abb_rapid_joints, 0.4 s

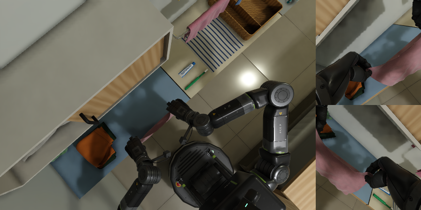R joints 124 38 -106 117 63 -68 80, 526 -90 169, 14 2 -99, 98 14 14, 0, tips 16 45 121, 21 57 125, 4 58 125, -13 53 122, -27 56 109. L joints 83 40 -56 119 49 -94 56, 528 135 169, 14 -2 -99, -98 12 -14, 0, tips 15 -45 123, 21 -55 126, 3 -52 125, -13 -48 122, -27 -50 109. Torso joints 186. Base. Camera 508 28 1179, 9 -8 -99, -67 -74 0
T_ROB_R: MoveAbsJ [124.1,37.9,-105.7,117.4,62.7,-67.8,79.6], vmax, fine, tool0;
T_ROB_R: g_MoveTo 0.0;
T_ROB_R: Set_thumb [16.0,44.8,121.3];
T_ROB_R: Set_index [20.9,57.4,124.9];
T_ROB_R: Set_middle [3.5,58.3,124.7];
T_ROB_R: Set_ring [-12.8,53.4,122.0];
T_ROB_R: Set_little [-27.4,55.6,109.4];
T_ROB_L: MoveAbsJ [82.6,40.2,-55.8,118.9,48.7,-94.3,56.2], vmax, fine, tool0;
T_ROB_L: g_MoveTo 0.0;
T_ROB_L: Set_thumb [15.0,-45.1,122.8];
T_ROB_L: Set_index [21.3,-55.1,125.9];
T_ROB_L: Set_middle [3.4,-52.4,125.0];
T_ROB_L: Set_ring [-12.7,-48.2,121.9];
T_ROB_L: Set_little [-27.4,-50.1,109.4];
Set_torso [186.3];
Set_base [0.0,0.0,0.0];

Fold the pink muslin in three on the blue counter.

T_ROB_R: MoveAbsJ [121.5,35.5,-107.3,109.1,61.0,-63.1,75.9], vmax, fine, tool0;
T_ROB_R: Set_thumb [16.2,48.8,120.1];
T_ROB_R: Set_index [20.8,51.7,122.8];
T_ROB_R: Set_middle [3.9,56.2,123.5];
T_ROB_L: MoveAbsJ [81.2,37.6,-56.3,110.4,45.3,-89.0,51.1], vmax, fine, tool0;
T_ROB_L: Set_thumb [17.0,-57.1,117.8];
T_ROB_L: Set_index [20.3,-44.1,121.9];
T_ROB_L: Set_middle [4.4,-48.4,123.0];
T_ROB_L: Set_little [-27.5,-50.1,109.4];
Set_torso [185.4];
Set_base [0.0,0.1,0.0];
